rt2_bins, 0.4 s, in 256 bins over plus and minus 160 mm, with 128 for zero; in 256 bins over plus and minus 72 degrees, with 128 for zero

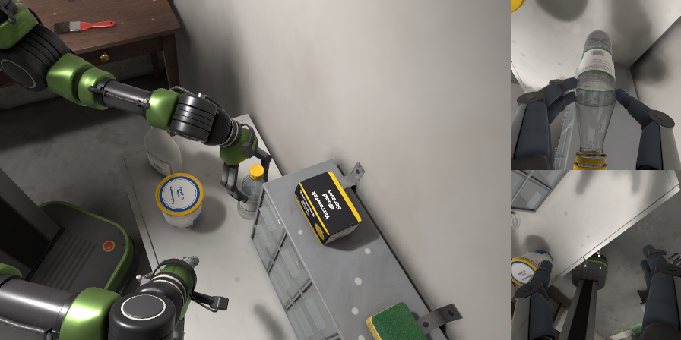R 659 -69 1082, 4 6 -100, 20 -98 -5, 126, tips 0 -75 146, 12 74 147, -12 74 147. L 682 227 1025, 44 -23 -87, 47 88 0, 52, tips 0 35 145, 12 -34 146, -12 -34 146. Camera 766 -168 1778, -11 50 -86, 93 35 9

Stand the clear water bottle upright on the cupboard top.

0 128 128 128 128 128 128 0 128 128 128 128 128 128 128 128 128 103 61 128 128 128 136 180 128 128 128 128 128 128 128 128 128
